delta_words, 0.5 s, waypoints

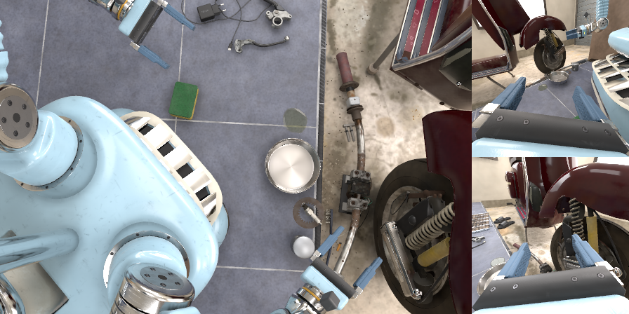R 251 823 -93, 69 16 71, 73 -23 -65, 83. L -131 860 354, 81 16 -57, -59 28 -76, 94. Camera 1101, 0 99 11, 100 0 0

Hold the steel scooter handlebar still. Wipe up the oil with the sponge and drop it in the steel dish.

R right 15 down 69 near 27 tipnear 12 ccw 3 tipleft 10 close 6 L right 6 down 46 near 2 tipaway 12 cw 16 tipleft 10
